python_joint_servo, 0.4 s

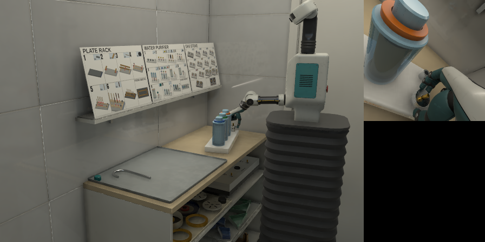R joints -8 54 98 45 -51 13, 427 -500 77, -1 -1 -100, 100 -7 -1, 40, tips 16 19 125, 24 75 125, 6 74 125, -10 41 62, -21 39 57. Torso joints 425. Base. Camera -51 1721 654, 35 -91 -24, -93 -36 0
arm.servo_j([-0.135, 0.946, 1.705, 0.786, -0.884, 0.235])
arm.gripper.move(0.040)
arm.move_thumb(0.016, 0.019, 0.125)
arm.move_index(0.024, 0.075, 0.125)
arm.move_middle(0.006, 0.074, 0.125)
arm.move_ring(-0.010, 0.041, 0.062)
arm.move_little(-0.021, 0.039, 0.057)
torso.move(0.425)
base.move(0.000, 0.000, 0.000)

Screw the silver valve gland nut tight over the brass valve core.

arm.servo_j([0.043, 0.991, 1.488, 1.381, -1.040, -0.703])
arm.move_ring(-0.010, 0.041, 0.065)
arm.move_little(-0.021, 0.039, 0.059)
